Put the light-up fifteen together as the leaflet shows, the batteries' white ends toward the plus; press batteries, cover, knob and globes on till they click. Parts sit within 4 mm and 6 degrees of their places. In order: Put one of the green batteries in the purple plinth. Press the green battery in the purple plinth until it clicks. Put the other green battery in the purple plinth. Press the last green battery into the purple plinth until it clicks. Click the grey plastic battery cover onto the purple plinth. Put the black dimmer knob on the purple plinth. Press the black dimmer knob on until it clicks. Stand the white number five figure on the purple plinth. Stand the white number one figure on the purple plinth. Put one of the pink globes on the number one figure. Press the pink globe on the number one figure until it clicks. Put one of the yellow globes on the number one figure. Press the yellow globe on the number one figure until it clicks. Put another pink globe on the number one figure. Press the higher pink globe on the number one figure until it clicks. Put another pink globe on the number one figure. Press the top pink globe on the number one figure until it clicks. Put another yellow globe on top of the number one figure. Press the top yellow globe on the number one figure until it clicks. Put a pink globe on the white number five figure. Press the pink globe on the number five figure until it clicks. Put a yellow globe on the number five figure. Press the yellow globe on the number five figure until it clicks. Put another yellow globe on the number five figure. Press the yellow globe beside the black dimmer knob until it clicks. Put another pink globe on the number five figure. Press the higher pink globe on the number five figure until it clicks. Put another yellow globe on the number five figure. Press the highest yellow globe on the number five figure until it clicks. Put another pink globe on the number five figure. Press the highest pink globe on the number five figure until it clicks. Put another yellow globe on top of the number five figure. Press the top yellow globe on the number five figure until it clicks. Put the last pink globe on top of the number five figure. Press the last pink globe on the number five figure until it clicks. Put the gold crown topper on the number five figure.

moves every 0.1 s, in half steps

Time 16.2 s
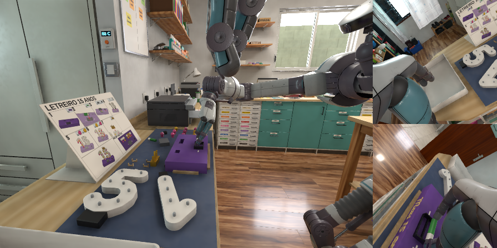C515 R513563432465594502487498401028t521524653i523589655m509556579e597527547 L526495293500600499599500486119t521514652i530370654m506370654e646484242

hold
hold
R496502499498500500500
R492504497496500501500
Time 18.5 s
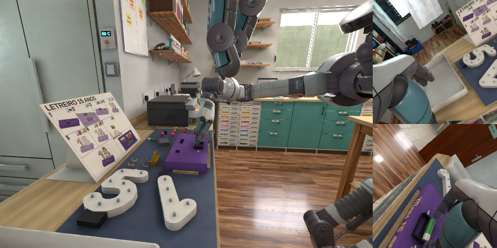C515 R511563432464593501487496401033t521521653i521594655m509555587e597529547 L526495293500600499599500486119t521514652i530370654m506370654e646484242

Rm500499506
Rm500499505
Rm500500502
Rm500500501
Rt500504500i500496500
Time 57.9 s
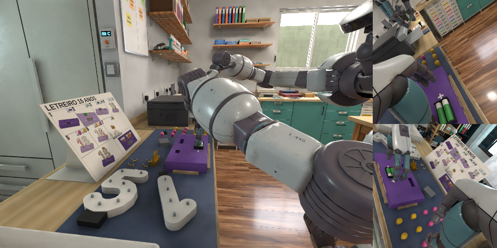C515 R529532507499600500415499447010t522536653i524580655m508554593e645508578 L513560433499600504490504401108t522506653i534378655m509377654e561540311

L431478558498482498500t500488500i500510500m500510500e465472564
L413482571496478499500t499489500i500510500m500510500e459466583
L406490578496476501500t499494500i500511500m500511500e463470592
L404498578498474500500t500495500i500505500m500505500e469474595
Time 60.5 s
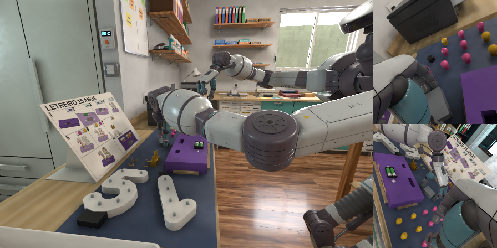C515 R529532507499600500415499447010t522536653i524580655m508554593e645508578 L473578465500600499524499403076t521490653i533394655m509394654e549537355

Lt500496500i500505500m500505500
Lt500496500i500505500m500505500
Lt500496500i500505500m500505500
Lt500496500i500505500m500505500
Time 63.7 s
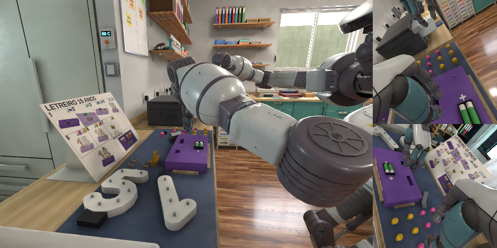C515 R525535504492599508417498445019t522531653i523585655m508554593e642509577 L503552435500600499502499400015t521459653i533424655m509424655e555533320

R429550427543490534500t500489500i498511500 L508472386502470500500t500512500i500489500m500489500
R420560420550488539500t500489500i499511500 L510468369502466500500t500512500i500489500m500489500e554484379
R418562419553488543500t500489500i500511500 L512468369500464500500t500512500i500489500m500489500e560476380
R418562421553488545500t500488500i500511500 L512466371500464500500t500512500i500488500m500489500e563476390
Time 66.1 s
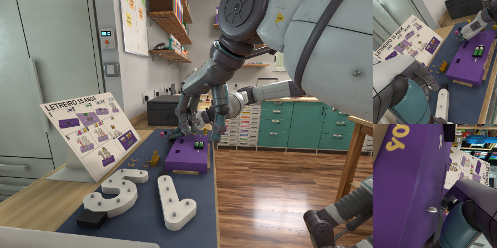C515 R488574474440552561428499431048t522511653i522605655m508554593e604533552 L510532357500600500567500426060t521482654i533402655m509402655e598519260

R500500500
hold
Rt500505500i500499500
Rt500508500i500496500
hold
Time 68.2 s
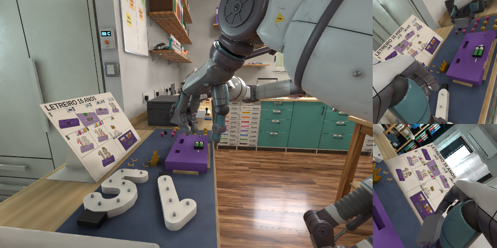C515 R492549471454587517413460471037t521519653i521599654m509554580e610531558 L510532357500600500567500426060t521482654i533402655m509402655e598519260

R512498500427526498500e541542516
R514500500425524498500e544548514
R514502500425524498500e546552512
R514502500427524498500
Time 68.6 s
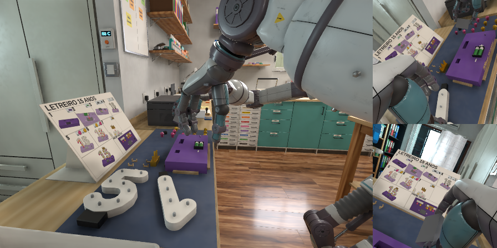C515 R495548469455586476411457512038t521519653i521599654m509555579e619541561 L510532357500600500567500426060t521482654i533402655m509402655e598519260

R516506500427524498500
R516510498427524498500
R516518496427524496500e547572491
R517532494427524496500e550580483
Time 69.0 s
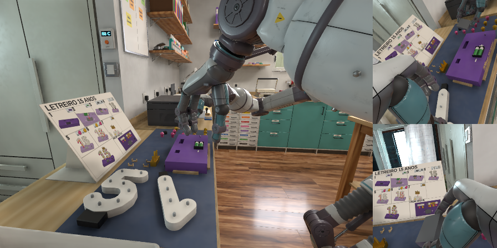C515 R499550467450565443415476547038t521519653i521599654m509555579e629555561 L510532357500600500567500426060t521482654i533402655m509402655e598519260

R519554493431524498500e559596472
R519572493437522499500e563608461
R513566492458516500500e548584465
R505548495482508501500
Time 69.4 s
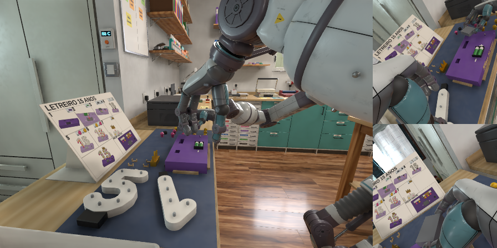C515 R502562466442541430423498563038t521519653i521599654m509555579e641573554 L510532357500600500567500426060t521482654i533402655m509402655e598519260

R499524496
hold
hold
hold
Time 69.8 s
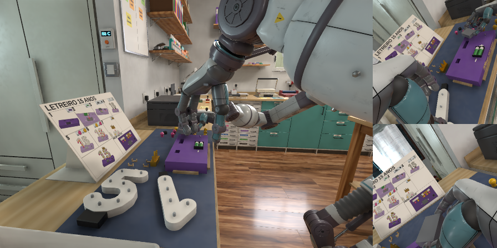C515 R502564466441541430423498564038t521519653i521599654m509555579e642576553 L510532357500600500567500426060t521482654i533402655m509402655e598519260

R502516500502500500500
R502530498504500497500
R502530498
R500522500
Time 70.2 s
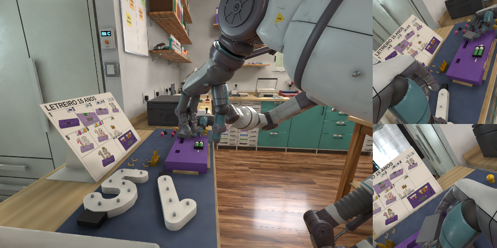C515 R502569465442542431423498564038t521519653i521599654m509555579e643577552 L510532357500600500567500426060t521482654i533402655m509402655e598519260

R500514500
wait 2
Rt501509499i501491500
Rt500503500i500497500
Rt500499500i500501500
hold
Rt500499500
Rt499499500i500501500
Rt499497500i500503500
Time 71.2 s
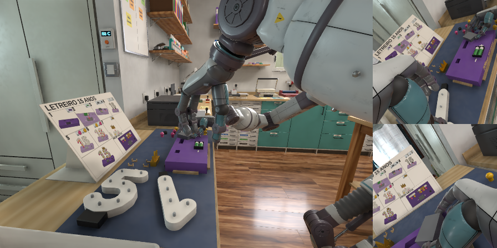C515 R502570465442542431423498564041t523517653i521601655m509555579e644578552 L510532357500600500567500426060t521482654i533402655m509402655e598519260

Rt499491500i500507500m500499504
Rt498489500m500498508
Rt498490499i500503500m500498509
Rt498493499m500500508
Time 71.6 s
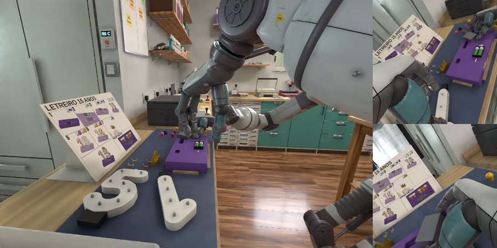C515 R502570465442542431423498564052t522508653i521607655m509553587e644578552 L510532357500600500567500426060t521482654i533402655m509402655e598519260

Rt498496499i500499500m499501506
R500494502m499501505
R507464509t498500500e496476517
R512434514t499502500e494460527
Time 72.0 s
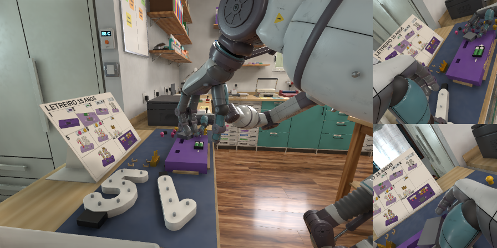C515 R503565467441542431423498564055t520505653i521606655m508554593e643576553 L510532357500600500567500426060t521482654i533402655m509402655e598519260

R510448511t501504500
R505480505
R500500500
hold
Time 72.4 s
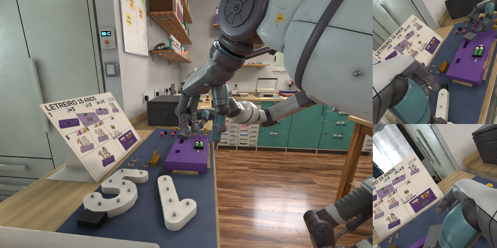C515 R504561468442542431423498564051t521509653i521606655m508554593e643572556 L510532357500600500567500426060t521482654i533402655m509402655e598519260

Rt500501501
hold
R500496502506494499500 L500502514t500502500i500498500m500498500
R503492508516484500500 L495510539500498500500t500505500i500494500m500495500
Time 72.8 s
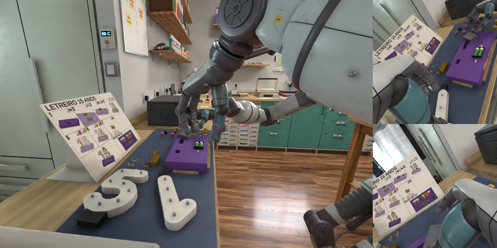C515 R504560467444545430421496561050t521510654i521606655m508554593e642571556 L510532359500600500567501426062t521483654i533402655m509401655e598519260

R512480525530474498500 L492518572t500508500i500491500m500492500
R523466549544462496500 L490524602500496500500
R533452564550456495500 L491524620500494500500
R538448567550454495500 L491524622500494500500e427516571
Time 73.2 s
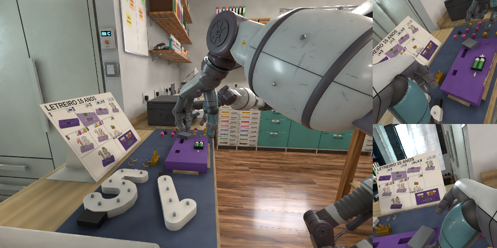C515 R510554477463567436408483535050t521510654i521606655m508554593e644547570 L508537381500600500570500428076t521490654i533394655m509394655e585524271

R539448563550454495500 L491526618500494502500e431512572
R537448563552452495500 L489528619500494502500
R537448561552452495500 L489528623500494502500
R539446563554450494500 L488528627500494502500
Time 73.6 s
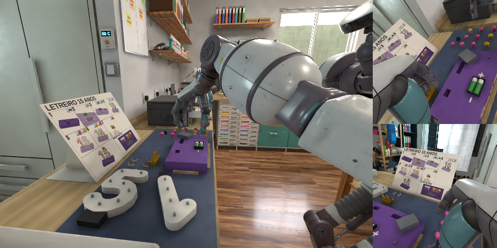C515 R518545489482586453402479500050t521510654i521606655m508554593e648527577 L506542404500600500572500431076t521490654i533393655m509394655e570527288

R541446563554448494500 L488528629500494502500
R543446561554448494500 L490528629500494502500e444512605
R540452555554452494500 L490530629500494502500e450508604
R527466537544462496500 L488528629500494502500e455510609
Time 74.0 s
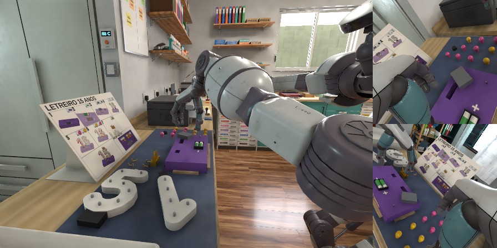C515 R528534505496599490411492456050t521510654i521606655m508554593e646518578 L503549435500600499576500435076t521490654i533393655m509394655e558530311

R515482518532472496500 L488530629e461512611
R505492507518484495500 L487536625500496502500e470514605
L489540609e479516594
R500500500 L493544568e493522553
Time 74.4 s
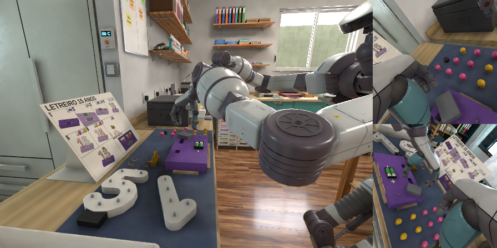C515 R529532507499600500415499447050t521510654i521606655m508554593e642516577 L500557459500600499577499436076t521490654i533393655m509394655e551532334

L498540527502498502500e503522518
L498526500502498502500
hold
hold
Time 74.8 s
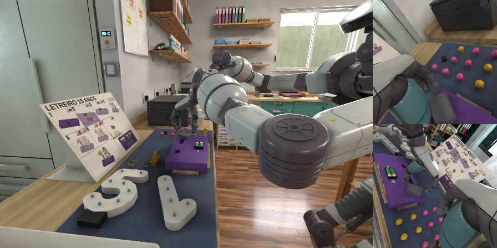C515 R529532506499600500415499447050t521510654i521606655m508554593e641516577 L500561460499600500578500437076t521490654i533393655m509394655e551535336

L500500502
hold
hold
L500510498
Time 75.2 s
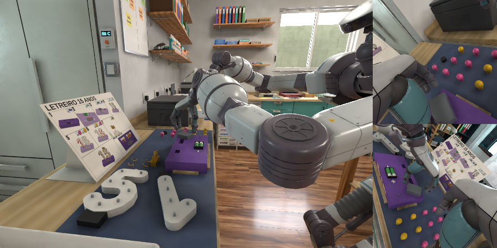C515 R529532506499600500415499447050t521510654i521606655m508554593e641516577 L500561461499600500578500437076t521490654i533393655m509394655e551535336

L500524500498498500500
L500534500
L500534502
L500524500
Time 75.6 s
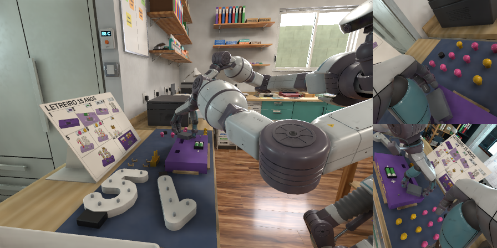C515 R529532506499600500415499447050t521510654i521606655m508554593e641516577 L500568461499600499578500438076t521490654i533393655m509394655e552538336

L502510500
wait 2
Lt500499500i500499500
Lt500496500i500503500m500504500
Lt500495500i500504500m500505500
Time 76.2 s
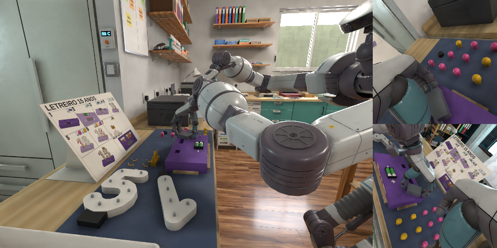C515 R529532506499600500415499447050t521510654i521606655m508554593e641516577 L500568461499600499578500438075t521489654i533393655m509394655e552539336

Lm500505500
Lt500496500i500504500m500505500
Lt500497500i500504500m500505500
Lt500497500i500504500m500505500
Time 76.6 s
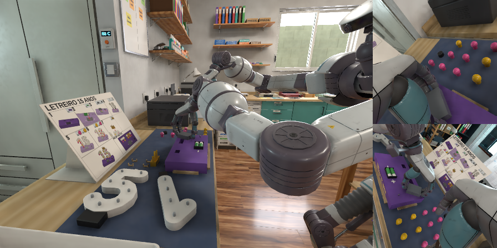C515 R529532506499600500415499447050t521510654i521606655m508554593e641516577 L500568461499600499578500438064t521484654i533399655m509401655e552539336

Lt500497500i500505500m500501500
Lt500501500i500505500
Li500505500
Lt500496499i500501499m500503499
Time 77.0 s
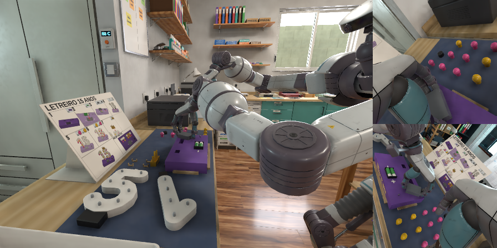C515 R529532506499600500415499447050t521510654i521606655m508554593e641516577 L500568461499600499578500438063t521486654i534403655m509402655e552539336

Lt501489499i500502499m500506499
Lt501483498i500504499m500508498
L498492500t501485499i499506500
L498478500t501485499i499508500m499508499
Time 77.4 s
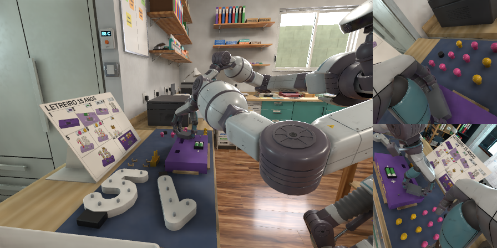C515 R529532506499600500415499447050t521510654i521606655m508554593e641516577 L500567461499600499578500438060t522483653i534402655m509403654e552539336

L503460492500508500500
L509448479500522500500
L518456457500542500500m500508498e506478445
L529480435500564498500e517492423
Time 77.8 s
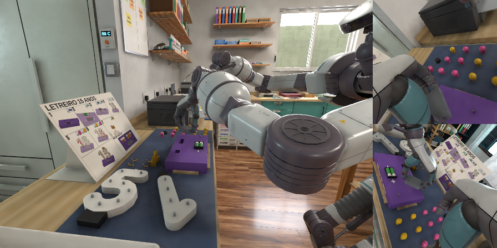C515 R529532507499600500415499447050t521510654i521606655m508554593e642516577 L503559454498600498562500422060t522483653i533403655m509403655e552535331

L533496423501578496500e523502420
L535500422501584496500
L537506422501584496500
L539510418499580496500
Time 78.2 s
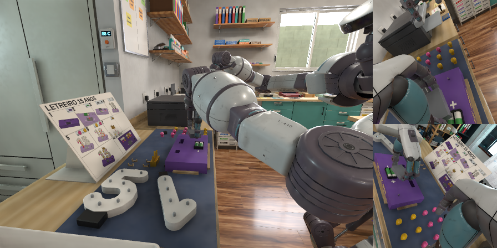C515 R529532506499600500415499447050t521510654i521606655m508554593e641516577 L510559440499600499514500401060t522483653i533403655m509403654e557536316

L529518433499560496500
L515528466499530496500
L505528491
L500514500
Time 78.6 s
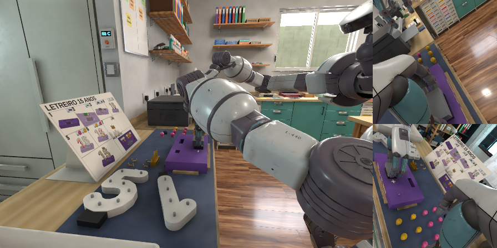C515 R529532506499600500415499447050t521510654i521606655m508554593e641516577 L514564431500600500486500401060t522483653i533403655m509404654e560539312

hold
hold
hold
hold
L504502501501502504500
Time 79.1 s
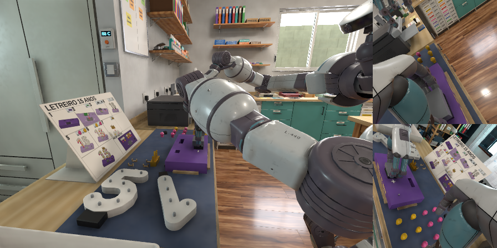C515 R529532506499600500415499447050t521510654i521606655m508554593e641516577 L514564431500600499486499401060t522483653i533403655m509404654e560539312

L508506501501504506500
L508516499501504506500
L504524499
L500520500
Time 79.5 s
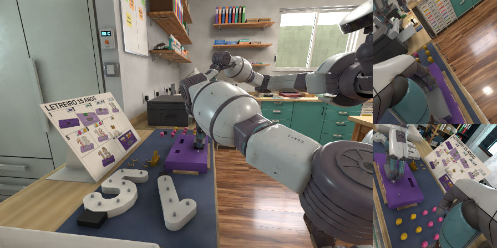C515 R529532506499600500415499447050t521510654i521606655m508554593e641516577 L516566431497600500484500401059t522483653i533403655m509404654e561541311

hold
Lt500485498
hold
hold
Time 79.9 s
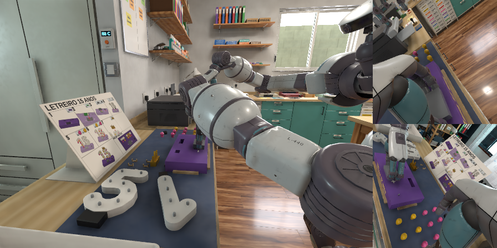C515 R529532506499600500415499447050t521510654i521606655m508554593e641516577 L515568431497600500484499401060t521483653i533403655m509404654e561542311

hold
hold
hold
L502498500
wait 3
Lt501475496i500511498m500511497
L502502500t502464493i499517497m500517496
L502508500t502463492
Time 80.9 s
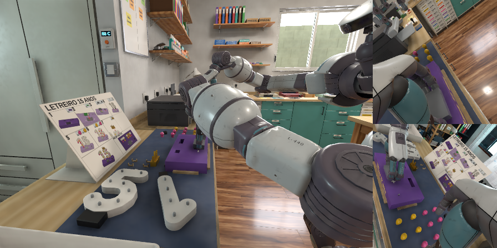C515 R529532506499600500415499447050t521510654i521606655m508554593e641516577 L515568431497600500484499401059t521483653i533404655m509404654e561542311

L502516500t502462492i499518497m499518496e502500498
L502522500
L502526500
hold
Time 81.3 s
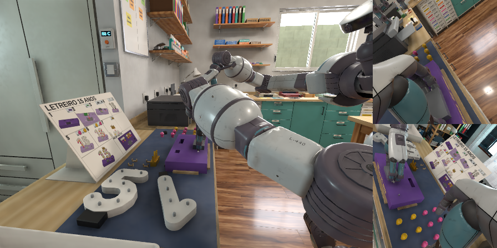C515 R529532506499600500415499447050t521510654i521606655m508554593e641516577 L515569431496600500485500401058t520483653i533404654m509404654e561541311

hold
L500516500
L500508500
L502498500
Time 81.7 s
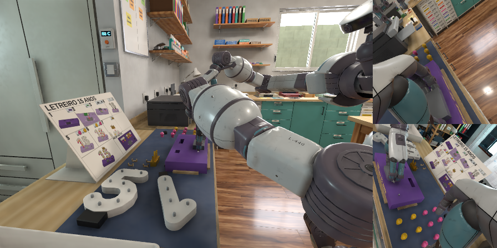C515 R529532506499600500415499447050t521510654i521606655m508554593e641516577 L515569431497600500485500401058t520483653i533404654m509404655e561541311

L502492500
L502490500
hold
Lt503463491m500519494
hold
Lt502472495i499514498m500514496
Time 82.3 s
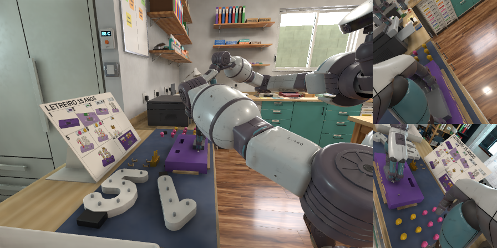C515 R529532506499600500415499447050t521510654i521606655m508554593e641516577 L515568431497600500484499401058t521483653i534404655m509404655e561541311

Lt500490499i500505499m499505499
Lt499500500i500499500m499500500
Lt500501500m500499500
Li500499500m500499500
Lt501500500i500499500m500499500
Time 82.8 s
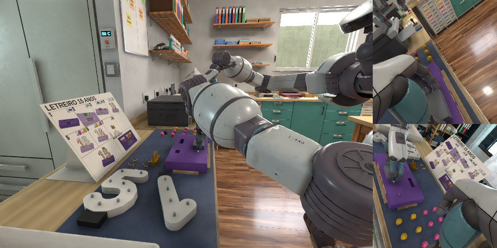C515 R529532506499600500415499447050t521510654i521606655m508554593e641516577 L516567431497600500484500401063t520485653i534402655m509402655e561541311

Lt500502500i500497500m500497500
Lt500505500i500493500m500493500
Lt501508499i500492500m500492499
Lt501505500
Lt501501500i500498500
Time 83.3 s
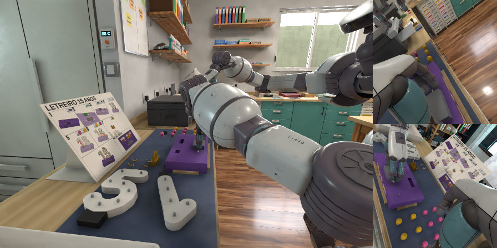C515 R529532506499600500415499447050t521510654i521606655m508554593e641516577 L516567431497600500484499401077t521492653i534394655m509394655e561541311

hold
L500496500
L500470500
L500446500
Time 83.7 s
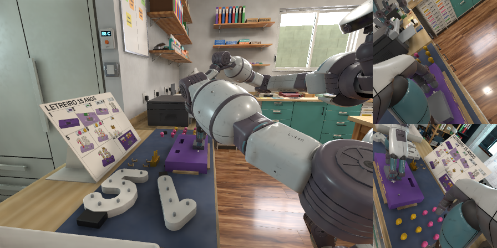C515 R529532506499600500415499447050t521510654i521606655m508554593e641516577 L515563431497600500484500401077t521491653i534394655m509393654e561540311

L500456500
L500484500
hold
hold
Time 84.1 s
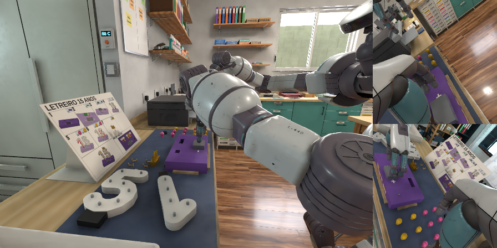C515 R529532506499600500415499447050t521510654i521606655m508554593e641516577 L515559431497600500484499401077t521491653i534394655m509393654e560538312

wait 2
Rt500499500i500501500m500500501
Rt500494500i503507501m500501514
Rt500486500i506516501m499512538
Rt500480499i508516500m499547556
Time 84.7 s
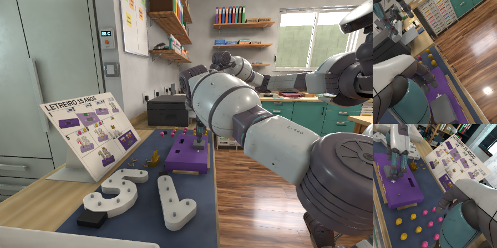C515 R529532506499600500415499447060t521504654i524614656m508555609e641516577 L515559431497600500484499401077t521491653i534394655m509393654e560538312

Rt500482498i507514498m501572546
Ri507509498m502564523
Rm502532503
Rm501512500
